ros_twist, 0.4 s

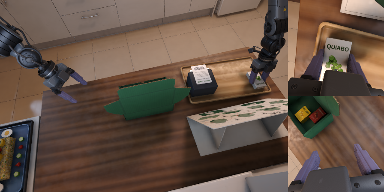R 412 -260 1002, 22 45 -87, 89 -45 0, 80. L 388 604 807, 31 1 -95, 5 -100 0, 53. Base. Camera 814 1 1594, -49 1 -87, 14 99 -7

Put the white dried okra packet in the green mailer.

right_twist: {linear: {x: 0.000, y: 0.000, z: 0.000}, angular: {x: 0.00, y: 0.00, z: 0.00}}
right_gripper: {position: 0.080}
left_twist: {linear: {x: -0.002, y: -0.043, z: 0.235}, angular: {x: 0.00, y: 0.00, z: 0.00}}
left_gripper: {position: 0.052}
cmd_vel: {linear: {x: 0.000, y: 0.000}, angular: {z: 0.000}}
